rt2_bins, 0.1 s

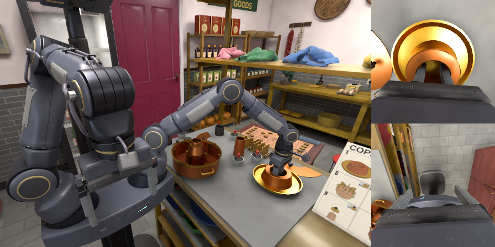R 376 -38 1173, 0 0 -100, 0 -100 0, 110. L 384 636 900, 0 -1 -100, 0 -100 1, 34. Base. Camera 664 -105 1458, -73 56 -40, 61 79 -1

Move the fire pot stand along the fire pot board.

0 128 128 128 128 128 128 0 126 113 132 129 129 128 117 128 128 128
